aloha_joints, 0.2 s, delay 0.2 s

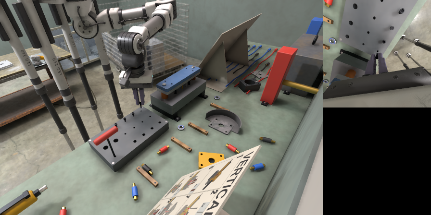R joints -39 96 92 125 87 86 -22, 604 -156 933, 1 0 -100, -90 -44 -1, 8. Torso joints 669. Base. Camera 966 -596 1343, -41 67 -62, 87 48 -5
[-0.683, 1.670, 1.600, 2.184, 1.515, 1.493, -0.382, 0.08, 0.669, 0.000, 0.000, 0.000]

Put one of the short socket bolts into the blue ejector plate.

[-0.804, 1.756, 1.434, 2.130, 1.344, 1.593, -0.261, 0.00, 0.668, 0.000, 0.000, 0.000]
